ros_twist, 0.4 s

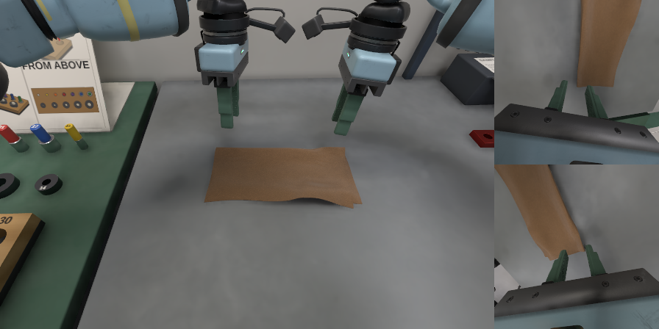R 547 -163 77, -16 8 -98, 97 -18 -17, 34. L 563 30 79, -19 -1 -98, -97 19 18, 35. Base. Head 0 50. Camera 220 0 350, 64 0 -77, 0 -100 0

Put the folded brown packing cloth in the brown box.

right_twist: {linear: {x: -0.081, y: 0.039, z: 0.009}, angular: {x: 0.01, y: -0.18, z: -0.55}}
right_gripper: {position: 0.043}
left_twist: {linear: {x: 0.009, y: -0.038, z: 0.009}, angular: {x: -0.16, y: -0.11, z: -0.56}}
left_gripper: {position: 0.044}
cmd_vel: {linear: {x: 0.000, y: 0.000}, angular: {z: 0.000}}
head: {pan: 0.00, tilt: 0.00}
